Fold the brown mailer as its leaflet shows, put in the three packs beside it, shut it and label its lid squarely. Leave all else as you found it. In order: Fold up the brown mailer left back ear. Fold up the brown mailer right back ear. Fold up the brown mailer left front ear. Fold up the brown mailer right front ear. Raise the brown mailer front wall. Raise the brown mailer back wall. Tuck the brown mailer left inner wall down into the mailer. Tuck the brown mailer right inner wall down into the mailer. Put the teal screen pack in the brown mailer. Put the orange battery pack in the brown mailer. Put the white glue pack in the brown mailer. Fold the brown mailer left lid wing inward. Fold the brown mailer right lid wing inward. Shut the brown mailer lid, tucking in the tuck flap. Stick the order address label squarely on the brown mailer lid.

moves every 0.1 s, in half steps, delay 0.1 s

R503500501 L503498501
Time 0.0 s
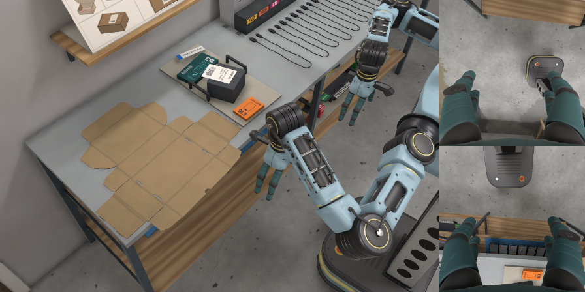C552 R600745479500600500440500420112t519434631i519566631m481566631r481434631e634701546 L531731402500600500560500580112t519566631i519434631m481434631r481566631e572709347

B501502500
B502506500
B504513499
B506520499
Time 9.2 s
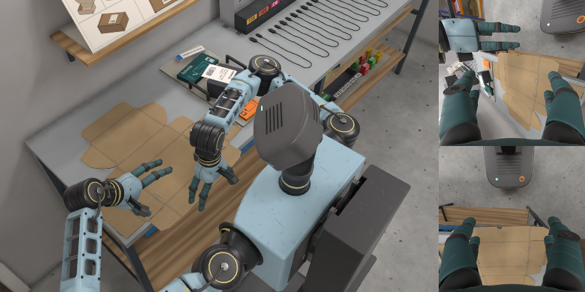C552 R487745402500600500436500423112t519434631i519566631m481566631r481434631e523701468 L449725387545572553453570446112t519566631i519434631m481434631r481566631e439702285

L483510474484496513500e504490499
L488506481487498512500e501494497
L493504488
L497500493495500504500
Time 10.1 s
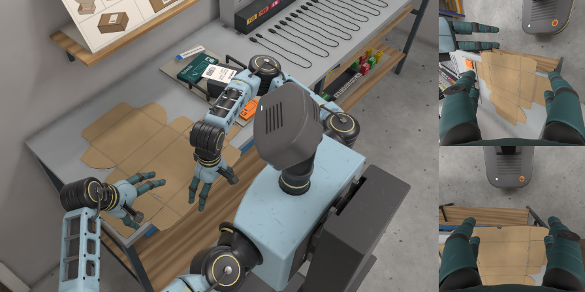C552 R487745402500600500436500423112t519434631i519566631m481566631r481434631e523701468 L444727381536582544448557437112t519566631i519434631m481434631r481566631e440701285

L505498502
L507498501
hold
hold
hold
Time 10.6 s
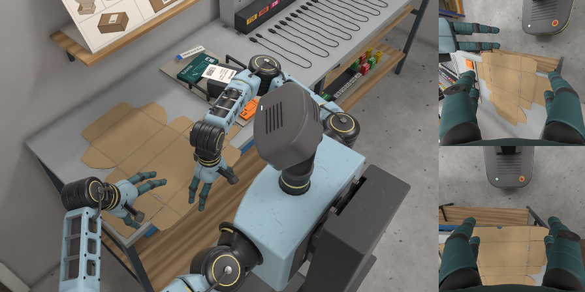C552 R487745402500600500436500423112t519434631i519566631m481566631r481434631e523701468 L444727381536582544448557437112t519566631i519434631m481434631r481566631e440701285

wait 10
R496502500499502503500
R480504499496508510500
R461508500489514522500e510506509
R439508503484522535500e519502516
R416506506477528546500e529500525
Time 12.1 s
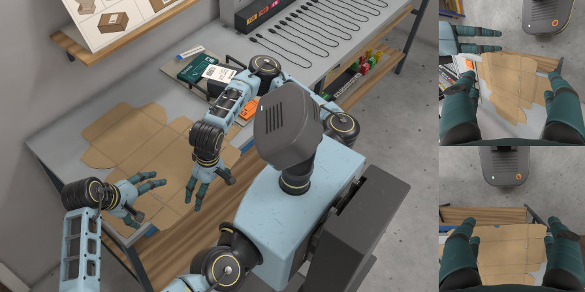C552 R482746402493600497432493427112t519434631i519566631m481566631r481434631e524701470 L444727381536582544448557437112t519566631i519434631m481434631r481566631e440700285

R395498512474530558500e535500529
R378486519467530569500e544504534
R373468527465526579500e548506535
R375448533461518585500e559504539
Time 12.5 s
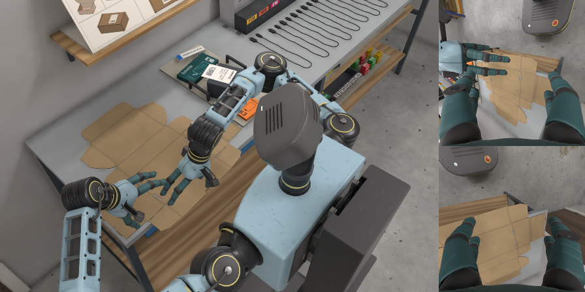C552 R465746403465593487428464440112t519434631i519566631m481566631r481434631e529701473 L444727381536582544448557437112t519566631i519434631m481434631r481566631e440701285

R391428535460506589500e565504539
R418414531461492591500e571508538
R455408522465476589500e580510539
R497412510469460584500e586512537
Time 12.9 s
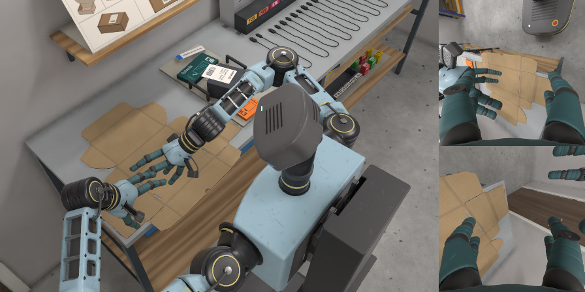C552 R443733409421554470460418460112t519434631i519566631m481566631r481434631e542702481 L444727381537582544448557437112t519566631i519434631m481434631r481566631e440701285

R537408507472448576500e590508531
R573388520476442564500e607500530
R602380539483440548500e618490522
R627398555495440526500e631490515
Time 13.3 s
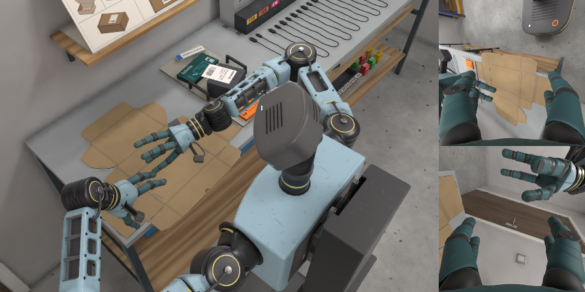C552 R446717410417514445504405469112t519434631i519566631m481566631r481434631e554702485 L444727381537582544448557437112t519566631i519434631m481434631r481566631e440701285

R643442566512442502500e624496504
R648492579530452477500e621498495
R643538594543466457500e611502488
R637566611551486443500e604504480
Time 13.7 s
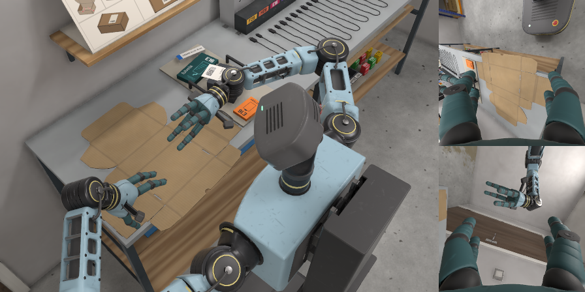C552 R472705422441515421519407468112t519434631i519566631m481566631r481434631e581701485 L445727382537582544448557437112t519566631i519434631m481434631r481566631e440701285

R627578624551502434500e592504476
R620578633550518431500e582504474
R612568630546528432500e568508475
R601556619540534439500
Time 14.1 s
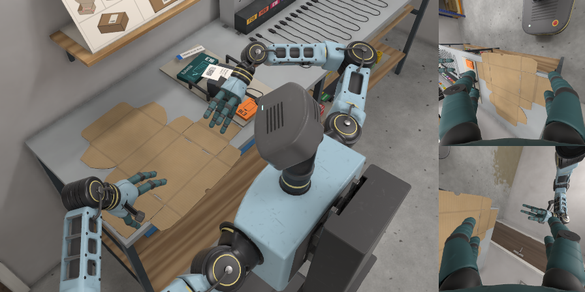C552 R492717440452551429490416446112t519434631i519566631m481566631r481434631e594702482 L445727382537582544448557437112t519566631i519434631m481434631r481566631e440701285

R588542601534534450500
R570530578526528462500
R549518552517520474500
R526508528
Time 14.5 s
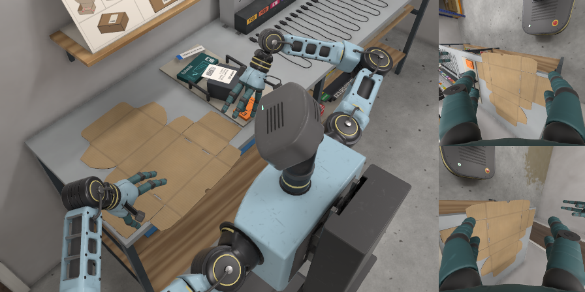C552 R509727460461579452453438437112t519434631i519566631m481566631r481434631e604704477 L445727382536582544448557437112t519566631i519434631m481434631r481566631e440701285

R511502511503506492500
hold
hold
hold
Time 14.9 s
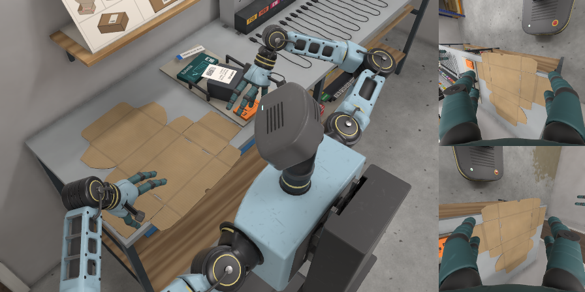C552 R511727463464582455448442437112t519434631i519566631m481566631r481434631e604704477 L445727382536582544448557437112t519566631i519434631m481434631r481566631e440701285

hold
hold
R503498497
hold
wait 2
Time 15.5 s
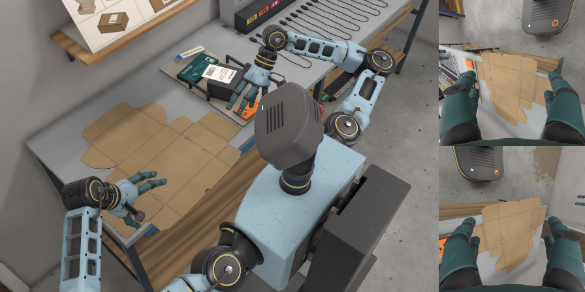C552 R511727462464582455448442437112t519434631i519566631m481566631r481434631e604704477 L445727382536582544448557437112t519566631i519434631m481434631r481566631e440701285

R458508513t500502500i500498500m500498500r500502500 L463510536t500498500i500502500m500502500r500498500
R412518527t500512500i500488500m500488500r500512500 L425520575t500488500i500512500m500512500r500488500
R374526540t500512500 L394530607t500488500i500512500m500512500r500488500e444454607
R363528544503500501500t500511500i500489500m500489500r500511500 L385534617500498500500t500489500i500511500m500511500r500489500
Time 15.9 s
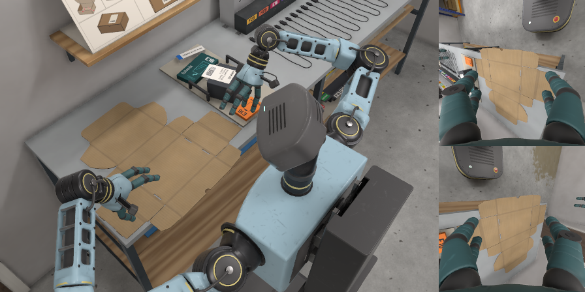C552 R500729466464582455448442437097t519444631i519557632m481557632r481443632e593701482 L435730391537582544448557437097t519556631i519443632m481443632r481557632e434697295

R364526543503500501500t500511500i500489500m500489500r500511500 L384534615t500489500i500511500m500511500r500489500
R369524539t500511497i500489499m500489499r500511499e369484518 L390532613t500489496i500511498m500511498r500489498
R369524537t500511491i500489494m500489494r500511494 L390530613t500489491i500511494m500511494r500489494
R365526539t500515483i500488487m500488487r500512487 L392530612t500484483i500512487m500512487r500488487
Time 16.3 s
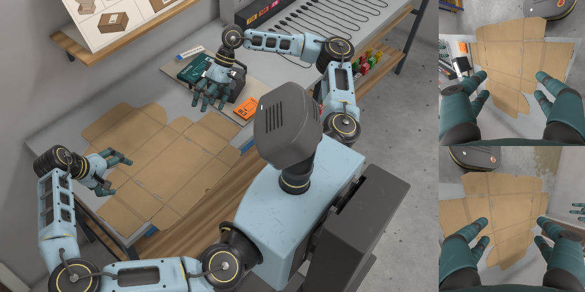C552 R479734473465582455448443437074t519456630i519546631m481546631r481454631e577700486 L418735409538582543448557437073t519544629i519454631m481454631r481546631e428693312

R364526542t500514484i500484483m500484483r500516483 L406528598t500485485i500516483m500516483r500484483
R367526540t500511488i500487485m500487485r500513485 L428522574t500490488i500513485m500513485r500487485
R389520534t500504495i500491490m500491490r500509490 L459512542t500496495i500509490m500509490r500491490
R415516523503502503500t500502498i500497495m500497495r500503495 Li500503496m500503496r500497496
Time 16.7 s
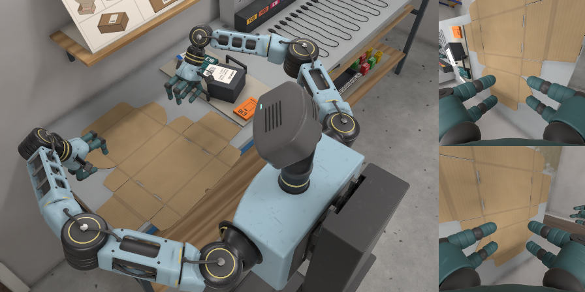C552 R456738481465582455448443437040t519473612i519529614m481529614r481471614e552699484 L402740425537582543448557437040t519527612i519471614m481471614r481529614e427696337

R451508511t500501499i500499499m500499499r500501499 L497498503t500499499i500502499m500502499r500498499
Rt500504498i500494498m500494498r500506498 Lt500496498i500506498m500506498r500495498
Rt500500501i500499499m500499499r500501499 Lt500499500i500501499m500501499r500499499
Rt500499500 Lt500501501
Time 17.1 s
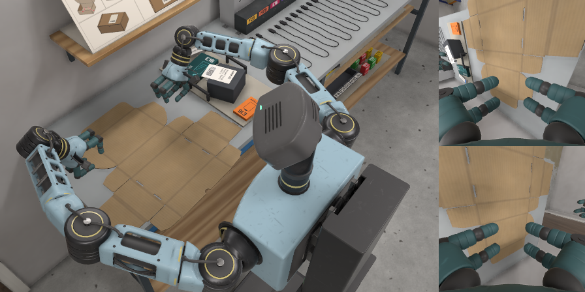C552 R447740483464582456448443436033t519475610i519525611m481525611r481475611e539700479 L400740426536582544448557437033t519525610i519476611m481476611r481525611e427696341

Rt500498501i500502500m500502500r500498500 Lt500502501r500502500
R502498499
Li500499500m500499500
L503500497
L502500495
hold
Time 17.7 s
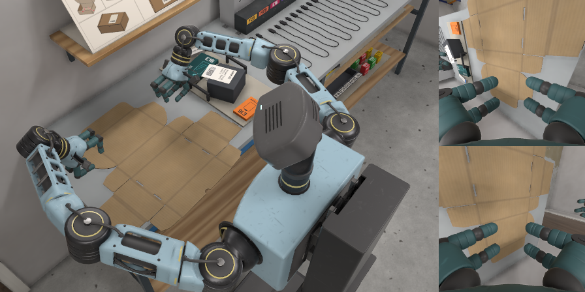C552 R447740483464582456448443436036t519473611i519526611m481526611r481474611e539700479 L400740426536582544448557437036t519526611i519474611m481474611r481526611e427696341

hold
hold
hold
R502504499 L504502499
R502516499e494516496 L504514499e501518508
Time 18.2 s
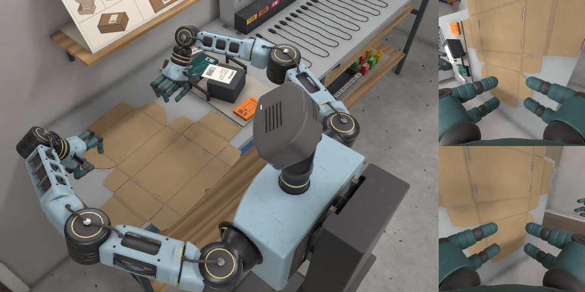C552 R447740483464582456448443436037t519473611i519526611m481526611r481474611e539700479 L400740426536582544448557437036t519526611i519474611m481474611r481526611e427696340

R502534499e494536496 L502534499e501536508
R503552497e495550498 L502552499e501550508
R502562499e496558500 L502562499e500558506
R504556499e495554498 L504556499e500554506
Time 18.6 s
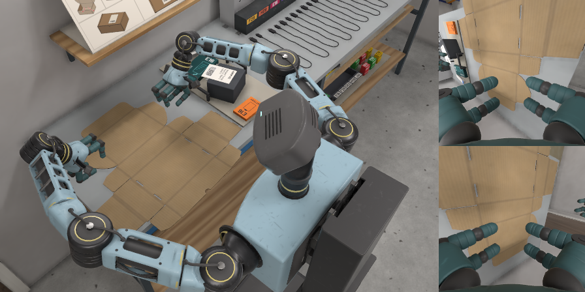C552 R447748483464582456448443436037t519473611i519526611m481526611r481474611e539707479 L400748426536582544448557436036t519526611i519474611m481474611r481526611e427703341

R504552499e495554498 L503552497e500556506
R503544497e494552496 L503544497e501554508
R503532497e492544497 L501534497e501546508
L502516499
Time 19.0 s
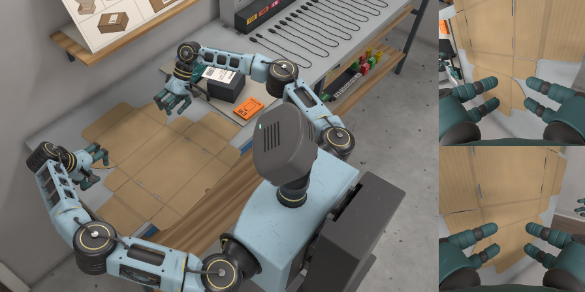C552 R447756483464582456448443436037t519473611i519526611m481526611r481474611e539714479 L400756426536582544448557436036t519526611i519474611m481474611r481526611e427710340

R502504499
hold
hold
hold
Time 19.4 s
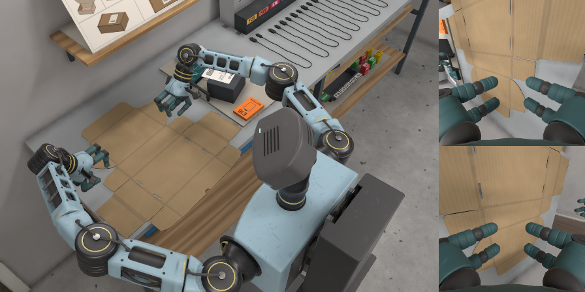C552 R447757483464582456448443436037t519473611i519526611m481526611r481474611e539717479 L400757426536582544448557437036t519526611i519474611m481474611r481526611e427713341

R485538484 L501542502
R469578471498498501500 L502584506502498499500
R462614465 L502618506
R467620472 L500620504
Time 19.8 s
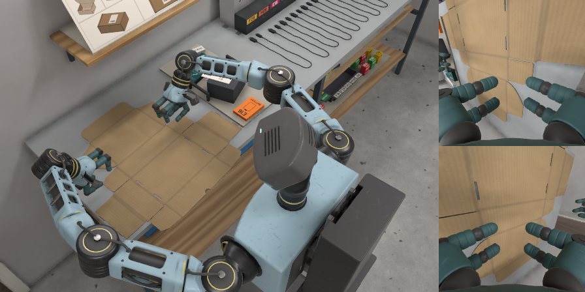C552 R444765480464582455449443436037t519473611i519526611m481526611r481474611e537720478 L400765427536582545448558437036t519526611i519474611m481474611r481526611e427716341

R483600483 L503592503
R494570491 L509560505
R503538497 L515528511
L517510517
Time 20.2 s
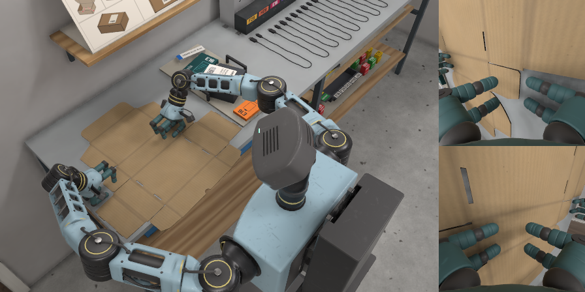C552 R440780478464582455449442436034t519476609i519526611m481526611r481476609e532728476 L401780428536581545449558437036t519526610i519474611m481474611r481526610e427723342

Rr500497502 L516506519
Rt500495503r500495503 L516502519t500502501r500501501
Rt500494504r500494504 L512486514
Rt500493504r500493504 L509468512r500502502
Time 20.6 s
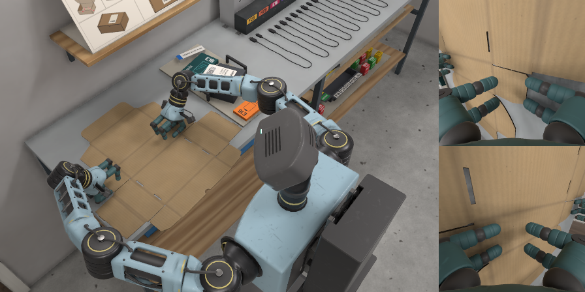C552 R441781478464582456449443436032t519478608i519526611m481526611r481478608e532728475 L403780430536582545449557436035t519526610i519474611m481474611r481526610e427724344

Rt500492505r500492505 L513442516506500493500
Rt500491505r500492505 L521426526513500488500t500501500
Rt500491505r500491505 L533422539521500483500
Rt500491505r500491505 L542430550528500478500
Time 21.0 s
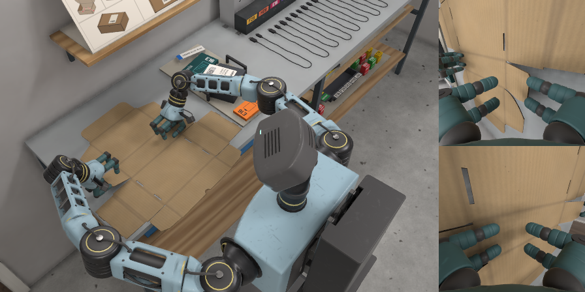C552 R440780478464583456448444435034t519476609i519526611m481526611r481476609e532728475 L404771432539579548451562439037t519527611i519474611m481474611r481527611e427721344

R501516497t500491505r500491505 L550446562526500479500t500501500
Rt500491505r500491505 L555466568519500484500t500501501
Rt500490505r500491505 L557494572508500493500
Rt500490505r500491505 L556520570496500501500t500503502
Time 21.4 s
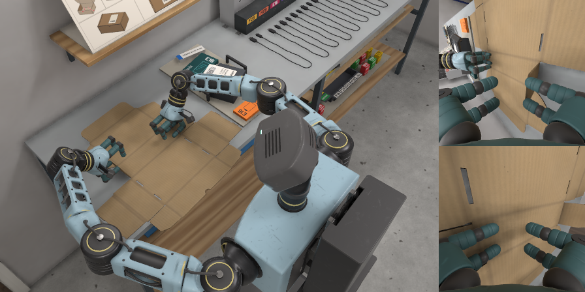C552 R440780478464583456449444435035t519475610i519526611m481526611r481475610e531728475 L413761443546567558458574448034t519524609i519474611m481474611r481524609e428721347

L549544562487500510500r500504502
Rt500490505r500490505 L540560553479500517500r500506503
Rt500489505 L530560538478500520500t500501500r500504502
R502514499 L520560524478498520500
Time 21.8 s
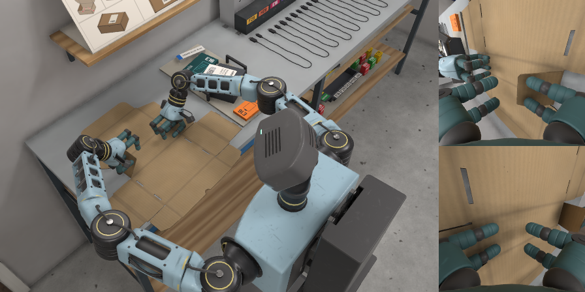C552 R440780478464583456448444435035t519475610i519526611m481526611r481475610e531728475 L420768452542575552453566442037t519527611i519474611m481474611r481527611e431721354

R504498499t500489505r500490505 L512558514t500500499
R509480505t500489505r500490505 L506550509491500506500
R532472537 L504538505r500501500
R559474573t500495502i500499500m500499500r500496502 L503526501
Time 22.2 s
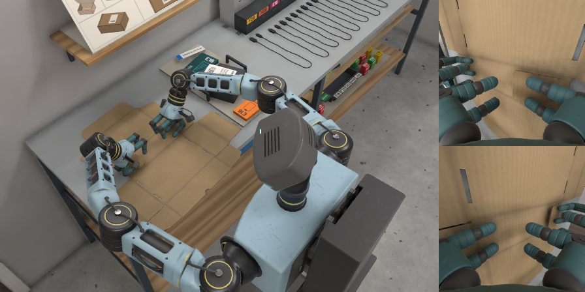C552 R441778479465582456448443436041t519469615i519526611m481526611r481469615e533727476 L421778454536582545449558436035t519525610i519474611m481474611r481525610e434723360

R582482597t500506496i500494497m500494497r500509496 L506518500t500501501
R584496602t500513493i500487494m500487494r500518491 L506516500500500500500
R572510588t500504497i500502501m500502501r500503497 Lt500503503r500506504
R551522564r500497499 Lt500504504
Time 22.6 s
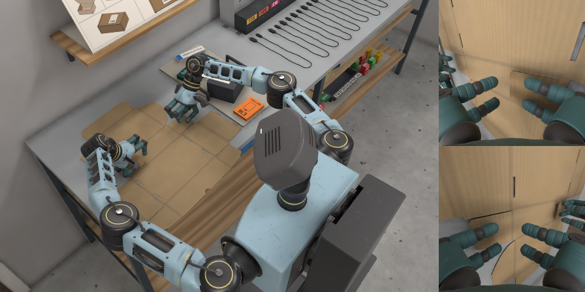C552 R455776496463582455449442436025t519477610i519519608m481519608r481480610e540727480 L421779454535582544448557436033t519523608i519474611m481474611r481523608e434723361

R529530534 L507512501t500505504r500507505
R508532510 Lt500506505r500508505
R494522491 Lr500509505
R489512483 Lt500507505r500509505
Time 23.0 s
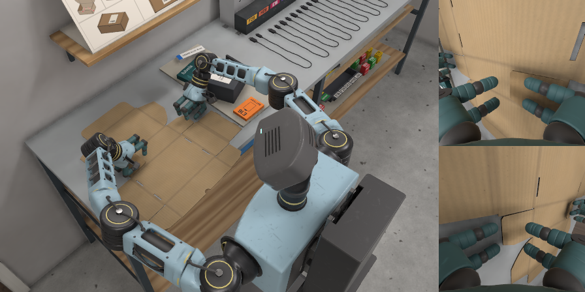C552 R458780499464582455449442436035t519475610i519526611m481526611r481474610e540729480 L421779454535583544448556436034t519524609i519474611m481474611r481524609e434723361

R486506480 Lr500509505
R486502480t500498501 Lt500507505r500510505
R488486486 Lt500508505
R490466487t500498501r500498502 Lr500510505
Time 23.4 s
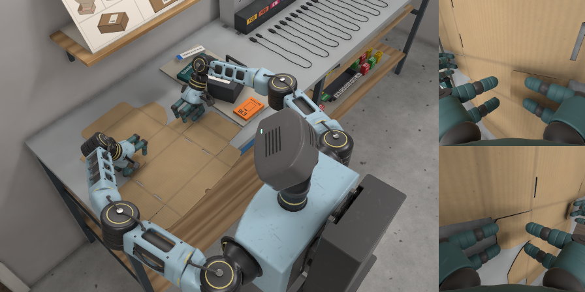C552 R457780497464582456449443436036t519474610i519526611m481526611r481474610e540729480 L421778454535583544448556436035t519525610i519474611m481474611r481525610e434723361

R486442480493500505500r500499501 Lr500511504
R478426472487498510500 Lt500508504
R468424459477498518500 Lr500511504
R460432447472498522500 Lt500508505r500510505
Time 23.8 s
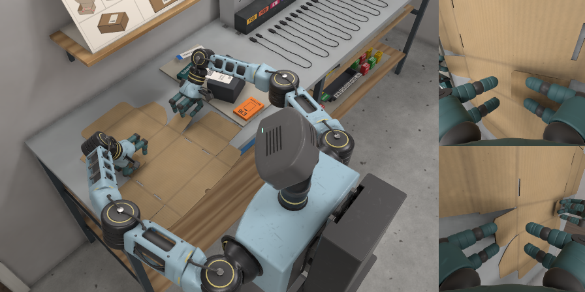C552 R454769495461578451451437439037t519473611i519526611m481526611r481473611e540725480 L422778454535583544448556435036t518526610i519474611m481474611r481526610e434723361

R451448436474500521500 Lr500510505
R444468430480500514500r500499501
R443496428491500506500
R446520429501498497500
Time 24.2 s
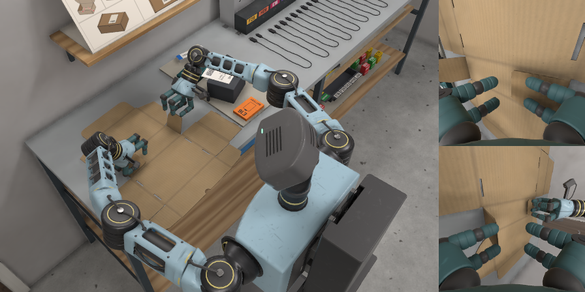C552 R446761484454568443458426447034t519476609i519526611m481526611r481476609e538725479 L422778454535583544448556436035t519526611i519474611m481474611r481526611e434723361

R452544439513500488500t500496502r500496502 Lt500509504r500511504
R460560449519500484500r500495503
R472560462523500482500t500499501r500497502
R481560475524500484500t500500499
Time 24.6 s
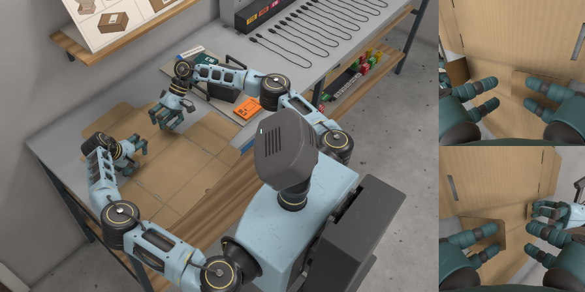C552 R439769475460576449452435440037t519473611i519526611m481526611r481473611e532726476 L422778454535583544448556436035t519526611i519474611m481474611r481526611e434723361

R490556487517500489500t500501500 Lt500510504
R496544495507500495500 L503512497503500497500r500512504
R510502513496500501500r500499500 L491480482510500492500
R526458533488500509500 L476446462514500488500
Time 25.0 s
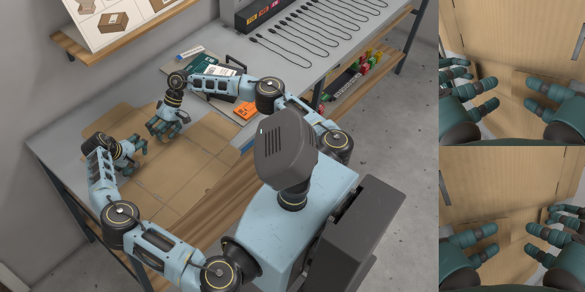C552 R438777474464581454450441437036t519474611i519526611m481526611r481473611e530727474 L421778454536582544448557436037t519527612i519474611m481474611r481527611e434723360

R546432555486500512500 L456430438518498486500r500511504e468480431
R558436563486500512500 L447430426516500487500t500498499i500503499m500503499r500497499
R548460550r500500499 L462458442512500491500t500491495i500509496m500509496r500487493
L479480470t500486492i500516492m500516492r500479488
